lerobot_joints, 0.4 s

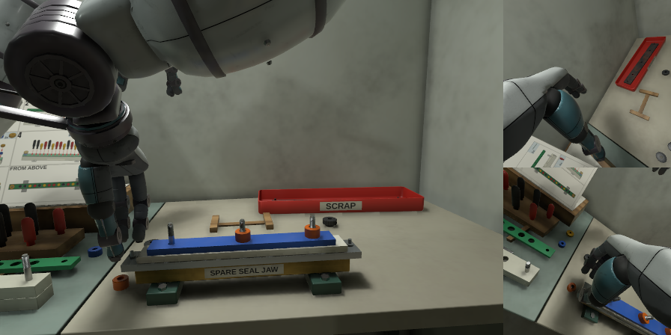R joints 133 10 -110 130 47 -71 98, 470 198 78, 1 -1 -100, 82 58 0, 34, tips 22 31 154, 34 85 154, 9 85 154. L joints 79 45 -7 119 51 -115 27, 676 360 313, 0 0 -100, -100 0 0, 119, tips 21 14 152, 30 -130 154, 6 -130 154. Torso joints 360. Base. Camera 231 -173 242, 83 53 -17, 53 -85 -3
{"right_j1.pos": 133.0, "right_j2.pos": 9.9, "right_j3.pos": -110.3, "right_j4.pos": 130.4, "right_j5.pos": 46.7, "right_j6.pos": -70.6, "right_j7.pos": 98.0, "right_grip.pos": 29, "right_thumb_x.pos": 22.3, "right_thumb_y.pos": 30.7, "right_thumb_z.pos": 154.0, "right_index_x.pos": 33.9, "right_index_y.pos": 85.1, "right_index_z.pos": 154.1, "right_middle_x.pos": 9.1, "right_middle_y.pos": 85.0, "right_middle_z.pos": 154.5, "left_j1.pos": 79.4, "left_j2.pos": 44.6, "left_j3.pos": -6.6, "left_j4.pos": 119.4, "left_j5.pos": 51.4, "left_j6.pos": -115.2, "left_j7.pos": 27.5, "left_grip.pos": 100, "left_thumb_x.pos": 21.4, "left_thumb_y.pos": 13.5, "left_thumb_z.pos": 151.9, "left_index_x.pos": 29.9, "left_index_y.pos": -129.6, "left_index_z.pos": 153.6, "left_middle_x.pos": 5.8, "left_middle_y.pos": -130.1, "left_middle_z.pos": 154.5, "t1.pos": 359.9, "forward.pos": 0.0, "left.pos": 0.0, "turn_left.pos": 0.0}

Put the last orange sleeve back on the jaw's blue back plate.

{"right_j1.pos": 132.5, "right_j2.pos": 8.3, "right_j3.pos": -109.8, "right_j4.pos": 129.9, "right_j5.pos": 47.0, "right_j6.pos": -72.5, "right_j7.pos": 99.9, "right_grip.pos": 29, "right_thumb_x.pos": 21.7, "right_thumb_y.pos": 30.6, "right_thumb_z.pos": 153.9, "right_index_x.pos": 33.9, "right_index_y.pos": 85.1, "right_index_z.pos": 154.2, "right_middle_x.pos": 9.1, "right_middle_y.pos": 85.0, "right_middle_z.pos": 154.5, "left_j1.pos": 79.2, "left_j2.pos": 44.6, "left_j3.pos": -6.5, "left_j4.pos": 119.4, "left_j5.pos": 51.4, "left_j6.pos": -115.1, "left_j7.pos": 27.4, "left_grip.pos": 100, "left_thumb_x.pos": 21.4, "left_thumb_y.pos": 13.5, "left_thumb_z.pos": 151.9, "left_index_x.pos": 29.9, "left_index_y.pos": -129.6, "left_index_z.pos": 153.6, "left_middle_x.pos": 5.8, "left_middle_y.pos": -130.1, "left_middle_z.pos": 154.5, "t1.pos": 360.0, "forward.pos": 0.0, "left.pos": 0.0, "turn_left.pos": 0.0}
